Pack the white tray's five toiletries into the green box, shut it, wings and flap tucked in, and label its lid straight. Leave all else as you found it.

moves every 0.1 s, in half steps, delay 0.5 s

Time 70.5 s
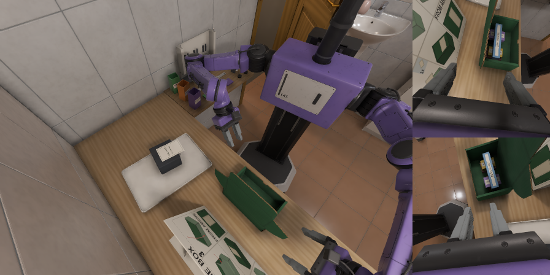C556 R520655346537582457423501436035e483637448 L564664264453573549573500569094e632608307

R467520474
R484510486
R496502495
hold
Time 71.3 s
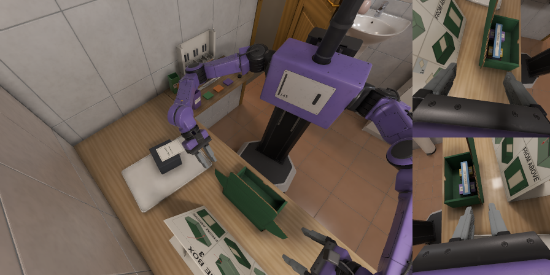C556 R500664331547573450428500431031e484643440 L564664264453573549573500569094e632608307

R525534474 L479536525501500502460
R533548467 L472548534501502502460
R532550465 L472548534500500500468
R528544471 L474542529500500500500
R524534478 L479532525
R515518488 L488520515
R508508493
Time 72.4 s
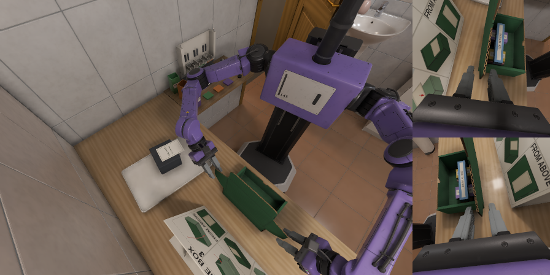C556 R507674324547573451428500431031e486647434 L557674271453573550573500568030e630608308

hold
L500500500
R500500500
hold
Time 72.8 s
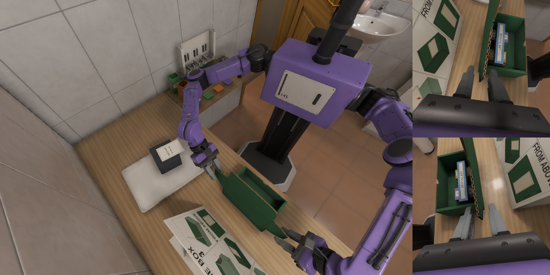C556 R507675323547573451428500431031e486647433 L557675271453573550573500568030e630608308

hold
R503500501500508500500 L501498504500492500500
R506500504500518500500 L505498507500482500500
R510500509500532500500e499512532 L508498510500468500500
R515500512500540500500 L512498515500460500500
R517500511499546503500 L512500517501454502500
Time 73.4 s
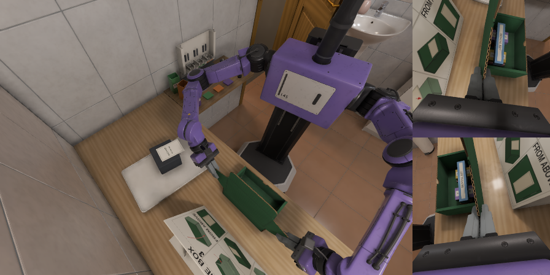C556 R507675323547573451428500431006e486647434 L557675271453573550573500568006e630608308

R519500510499548503500 L513500519499452503500
R520500510499548503500 L511500519499452503500
R522500507498548501500 L510500522498452501500e532438531
R524502506496548501500 L508500523498452501500e529444532
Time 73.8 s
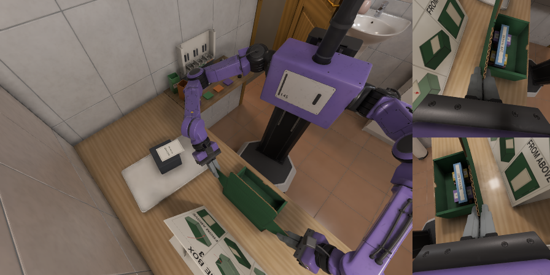C556 R508675325539573444418500442006e486649438 L558675272446573542562500578006e634600309

R525502504496548501500 L506500523499452503500e528452530
R524502502497548503500 L504500524499452503500e532460524
R524502502497548503500 L504502524499452504500e537468521
R523502500495548504500 L502502523498452505500e543480512
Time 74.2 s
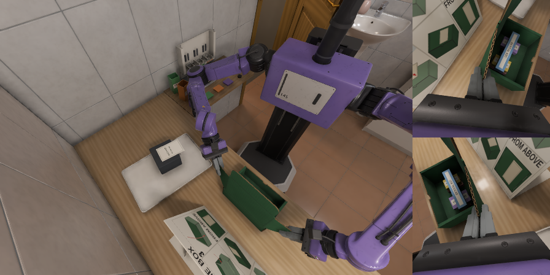C556 R511675326522573435406499467006e486649444 L560675275435572526538502592006e642589313

R523502500492548503500 L500502523498452507500
R525504497492548503500 L498502524498454507500
R524504496492548503500 L498502524498454507500
R523504494492548503500 L496504525498454507500
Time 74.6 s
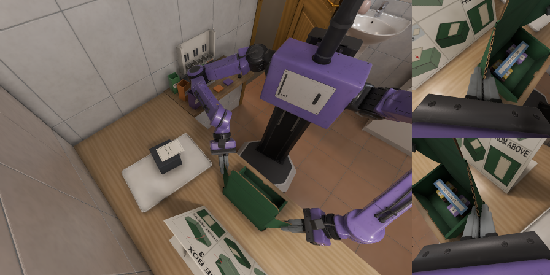C556 R515675327502572430400497494006e486650443 L561675279430571506511503599006e647582318

R523504494492548503500e517510434 L498504524498454507500e590598450
R523504494492548503500e521508429 L497504520499452509500e565596457
R521504493491548503500 L496502518500452511500
R520506491491548503500 L493502517498452513500
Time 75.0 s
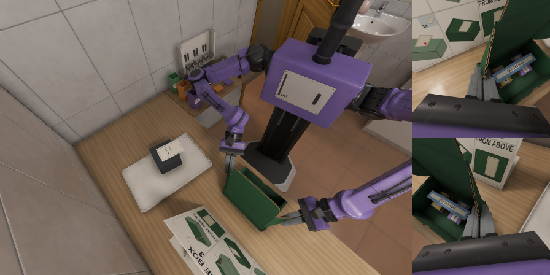C556 R519676327482569430402496521006e487652437 L561676282429568485483504599006e658583317

R520504491488546502500 L492502518498452513500
R520506491488546502500 L490502519498452513500
R520506491486546503500 L490504519497454516500
R519510493484540508500 L492508518493460517500
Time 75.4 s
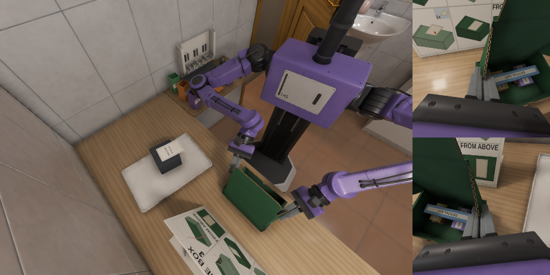C556 R522676327462565434412496547006e490653427 L561677286433566466457503590006e670597309

R518514498479530514500 L495512517489470523500
R517520505476518522500 L501518515480482528500
R514526510472508527500 L507524512474492533500
R513530512471500532500e514506484 L510528511467500533500
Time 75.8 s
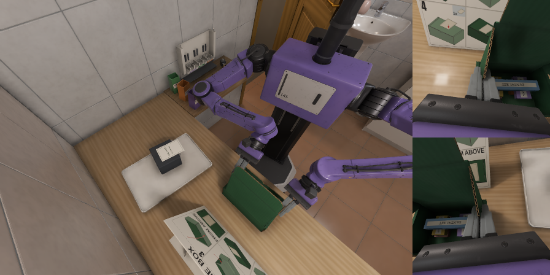C556 R525677325445560442428500569006e494651414 L560677289440561448434500575006e665602306

R511532513472496534500 L510528511467506533500
R507530512476490534500 L511528507467510527500
R505528513481488535500 L510526505468514522500
R502522510487488528500 L510520503472514517500
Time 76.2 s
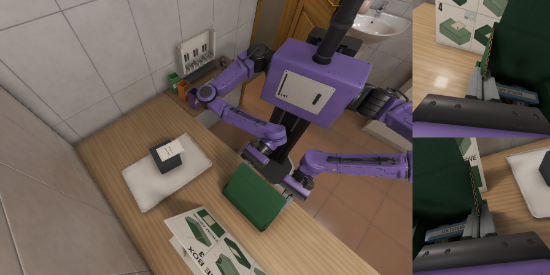C556 R528680325432546443437503578006e498649406 L560680292440546434425497566006e658606304

R501516508491490522520 L507516502479510512500
R499510504 L504508501488506507500
R499506503498496507500 L501504502
hold
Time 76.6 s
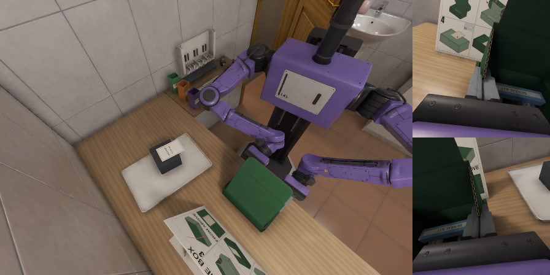C556 R530684327428522435433503575006e500650405 L562684293432522431428497570006e654615302

hold
hold
hold
hold
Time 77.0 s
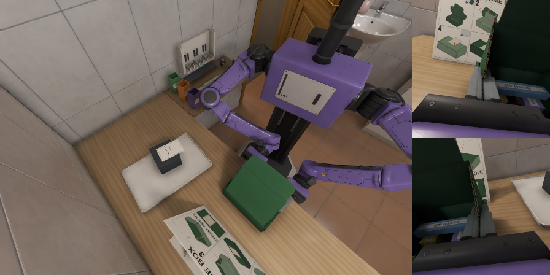C556 R530686328429513431430499571006e500650405 L563686293427512432432500573006e653618302

R503498503
R519496518
R539490537
R558478549509496501500
R566460548518490502500
R568444529527482503500
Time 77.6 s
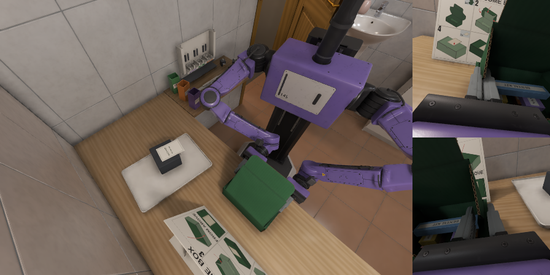C556 R530686328429512430430499571026e500650405 L563686293427512432432500573006e652618302

R563432505536476504500
R563428479540472505500
R565424463541472507500e505492490
R567424463540470505500e513490483
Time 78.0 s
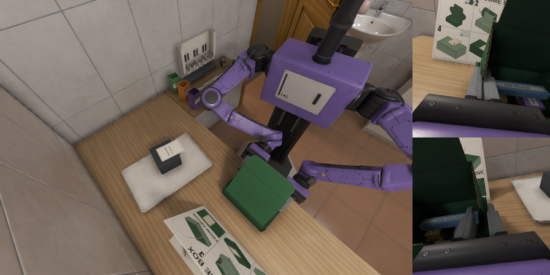C556 R536684334430514430429497570026e501647401 L563686293427512432432500573006e652618302

R566424470540470505500e517482477
R560424483540470505500e515472477
R556424495540470505500e515464477
R548424508540470505500e513462483
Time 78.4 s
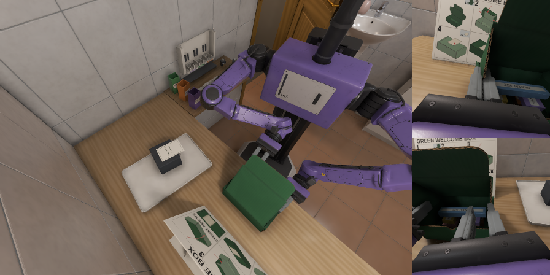C556 R547673335439527425420482558026e502642399 L563686293427512432432500573006e652618302

R543426518540472505500
R529432528540472505500
R519440534540472505500
R503450537542470504500
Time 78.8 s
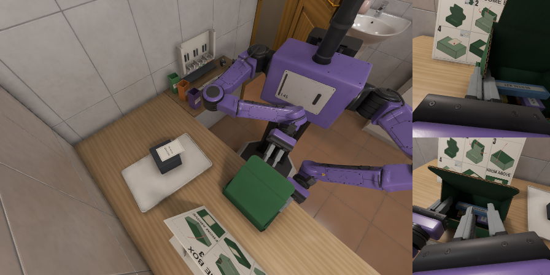C556 R558661330451543424413468538026e504638396 L563686293427512432432500573006e652618302

R490460536542470504506
R482470515542472504500
R480480490540472505504
R476490464540472505500
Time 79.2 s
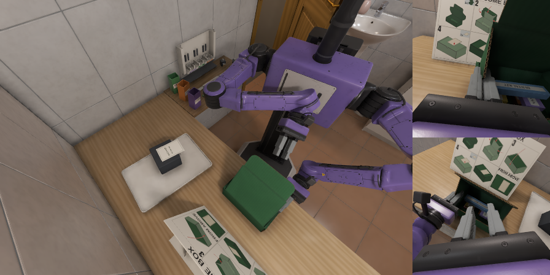C556 R564649333462559429410459515026e505631394 L563686293427512432432500573006e652618301

R473498448540472505505
R465506438540472505500
R458512432540472505505
R455514429540472505500e521488482
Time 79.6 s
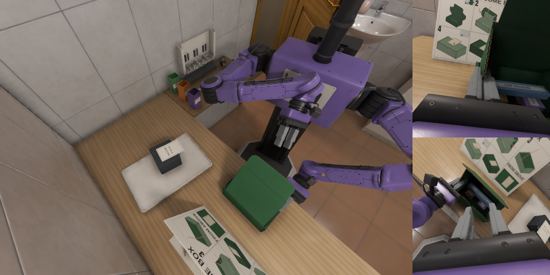C556 R563642338471574439411456490037e503628396 L563686293427512432432500573006e652618301

R455514429540472505504e528482477 Le500496500
R458514432538472505500
R460510436536474504500
R466510446529478504500
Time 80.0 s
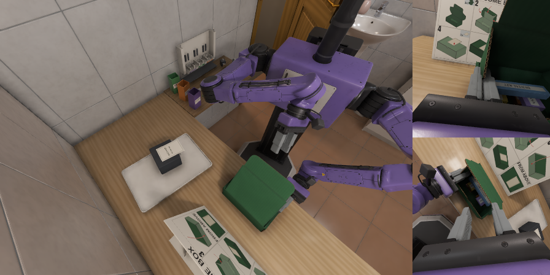C556 R558642330477586454416459465047e504626394 L563686293427512432432500573006e652618301

R472506459522484503500
R483504476
hold
R497500497
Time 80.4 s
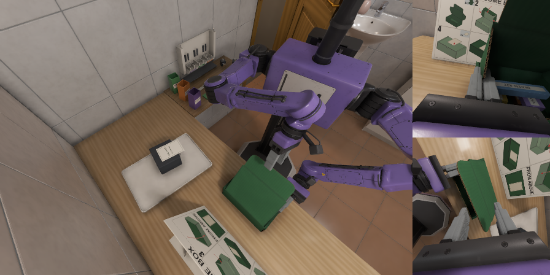C556 R551644318481594472424468444051e509622390 L563686293427512432432500573006e652618302

hold
hold
hold
R494522496
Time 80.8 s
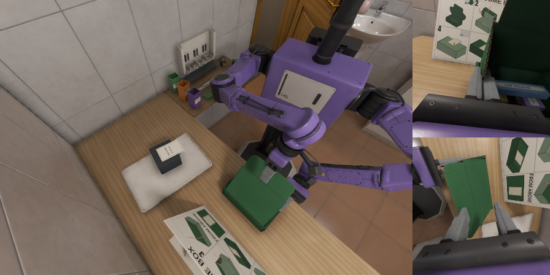C556 R547646311482597482430475433051e513619388 L563686293427512432432500573006e652618302

R492542495
R496554499501500502500
R505552507
R514546516499500503500
R520544520498502501497
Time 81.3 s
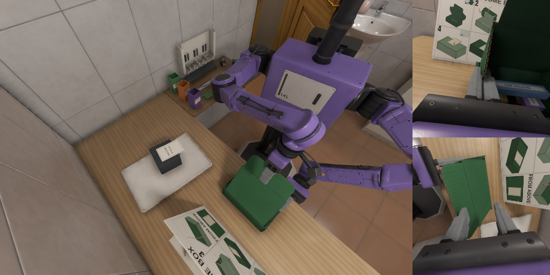C556 R547646311481597482430474433051e513619388 L563686293427512432432500573006e652618302

R520546520500500500497
R516552515
R507556508e499544503
R500558500500500500500e501546502
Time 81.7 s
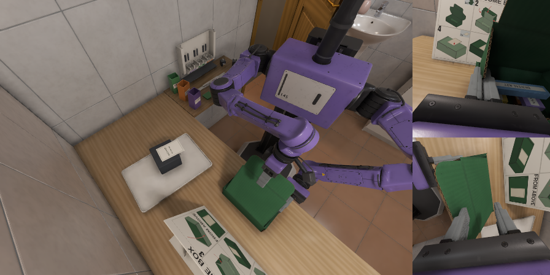C556 R547655312481596482430474433050e512625388 L563686293427512432432500573006e652618302

R491554493500500500497
R484552486498500501490
R479544482494500506500
R477536478490500512486
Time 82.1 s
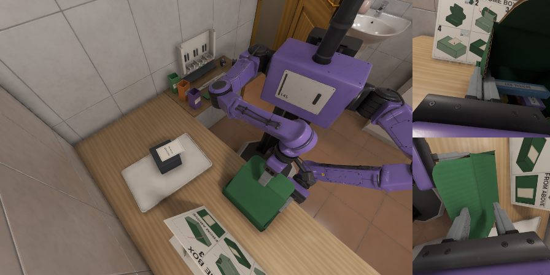C556 R550662314481596482430474433047e511630389 L563687293427512432432500573006e652618302

R481526483486500516500
R487524488488500513500 L500498500500500500510
R491520493491502510500
hold
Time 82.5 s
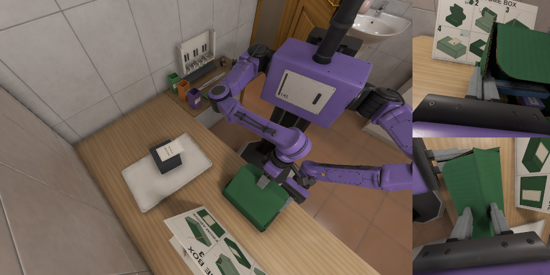C556 R548669313480596481430473434037e511635389 L563686293427512432432500573006e652618302

hold
R497506497500500500500 L503502501
L516498515
L532496531
